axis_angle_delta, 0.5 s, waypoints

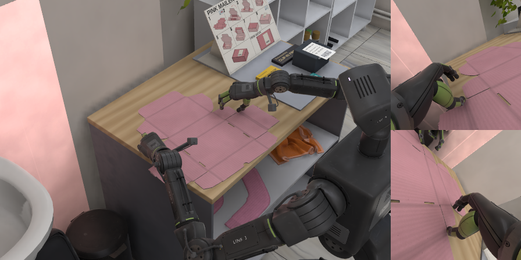R 619 -150 27, 44 3 -90, 65 68 34, 51, tips 15 14 124, 24 80 125, 6 81 125, -10 40 66, -22 39 60. L 648 199 29, 39 -34 -86, -90 8 -44, 51, tips 16 -14 124, 24 -80 125, 6 -81 125, -10 -40 66, -21 -39 59. Base. Camera -306 955 1175, 53 -53 -66, -71 -70 -1

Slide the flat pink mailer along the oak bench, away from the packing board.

right position: -5.4 4.8 -0.4; rotation: 0.63 0.77 -0.15 0.5; gripper: 5.5; thumb: 0.7 -0.4 0.0; index: 0.0 0.0 0.0; middle: 0.0 0.0 0.0; ring: 0.0 0.0 -0.1; little: 0.0 0.0 0.0
left position: -7.7 5.0 -0.3; rotation: 0.07 0.89 -0.45 0.2; gripper: 5.8; thumb: -0.2 0.6 0.0; index: 0.0 0.0 0.0; middle: 0.0 0.0 0.0; ring: 0.0 0.0 0.0; little: 0.0 0.0 0.0
base: 0.0 0.0 0.0
